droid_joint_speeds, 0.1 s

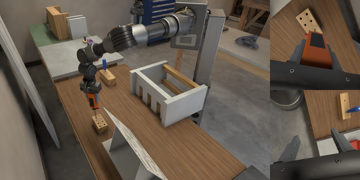R joints 112 56 -106 113 -68 24 14, 475 -294 428, -1 37 -93, 67 69 27, 72. L joints 95 54 -127 75 -58 11 -158, 522 536 225, 1 -1 -100, 100 -1 1, 42. Torso joints 893. Base. Camera 50 1325 937, 21 -78 -59, -97 -26 -1

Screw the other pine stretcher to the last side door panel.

[0.01, 0.03, 0.00, 0.03, 0.00, 0.00, 0.00, 0.35, 0.10, 0.05, 0.01, 0.10, -0.09, -0.02, 0.02, 0.71, 0.001, 0.000, 0.000, 0.00]
